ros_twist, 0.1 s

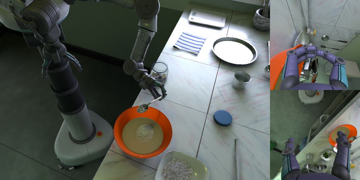R 324 39 300, 0 0 -100, 0 100 0, 83, tips 0 -50 96, 8 49 97, -8 49 97. L 409 343 141, 94 33 -13, 10 10 99, 0, tips 0 6 84, 8 -3 85, -8 -3 84. Camera 790 76 717, -60 24 -77, 37 93 0

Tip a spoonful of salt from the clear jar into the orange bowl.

right_twist: {linear: {x: 0.000, y: 0.000, z: 0.000}, angular: {x: 0.00, y: 0.00, z: 0.00}}
right_gripper: {position: 0.083}
right_thumb: {thumb_x: 0.000, thumb_y: 0.000, thumb_z: 0.000}
right_index: {index_x: 0.000, index_y: 0.000, index_z: 0.000}
right_middle: {middle_x: 0.000, middle_y: 0.000, middle_z: 0.000}
left_twist: {linear: {x: 0.098, y: -0.073, z: -0.014}, angular: {x: 0.48, y: 0.10, z: -0.11}}
left_gripper: {position: 0.000}
left_thumb: {thumb_x: 0.000, thumb_y: 0.000, thumb_z: 0.000}
left_index: {index_x: 0.000, index_y: 0.000, index_z: 0.000}
left_middle: {middle_x: 0.000, middle_y: 0.000, middle_z: 0.000}
